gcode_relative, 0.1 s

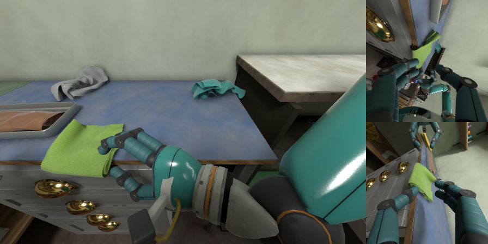R 320 113 863, 37 91 -16, 39 0 92, 32, tips 0 -25 146, 12 24 147, -12 24 147. L 294 309 872, 64 -71 -28, 40 -1 92, 32, tips 0 25 145, 12 -24 146, -12 -24 146. Base. Head 0 40. Camera 193 0 1053, 77 0 -64, 0 -100 0

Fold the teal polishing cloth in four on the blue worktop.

T1 G91 G1 X0.1 Y-0.6 Z0.0 A0.0 B0.0 C0.0 S33.8
T1 M100 (thumb) 0.0 -1.2 -0.1
T1 M100 (index) 0.0 1.5 0.3
T1 M100 (middle) 0.0 1.9 0.0
T2 G91 G1 X0.0 Y0.0 Z0.0 A0.0 B0.0 C-0.2 S32.3
